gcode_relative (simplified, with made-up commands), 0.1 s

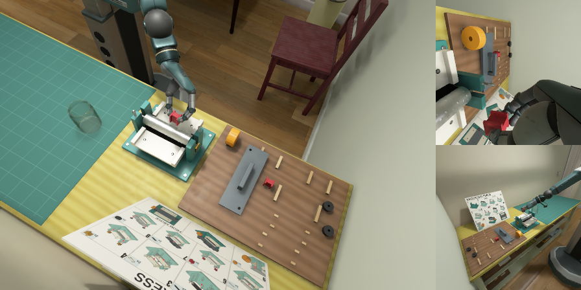R 582 -488 202, 5 -76 -65, 100 7 -1, 23, tips 23 34 124, 23 73 127, 4 73 125. Base. Camera 831 -803 790, -14 44 -89, 88 46 9

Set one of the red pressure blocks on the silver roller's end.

G91 G1 X0.0 Y0.0 Z0.0 A0.0 B0.0 C0.0 S8.2
M100 (base) -23.9 0.0 0.0
